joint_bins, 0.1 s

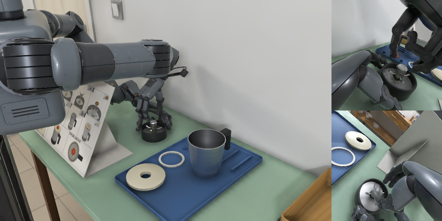R joints 85 2 -83 63 116 -100 -125, 424 124 90, 0 0 -100, -93 -37 0, 40, tips 17 18 123, 26 74 125, 6 74 124, -13 40 67. L joints 47 76 -103 106 37 31 78, 433 148 23, -27 -79 -56, -92 38 -9, 96, tips 17 13 122, 29 -106 123, 6 -107 125, -13 -40 67. Torso joints 672. Base. Camera 140 -845 618, 29 84 -45, 94 -35 -4

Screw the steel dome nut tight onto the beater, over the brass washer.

130 127 126 131 123 125 117 105 128 128 128 128 128 128 128 128 128 128 128 128 128 128 128 128 128 128 128 255 128 128 128 128 128 128 128 128 128 128 128 128 128 128 128 128
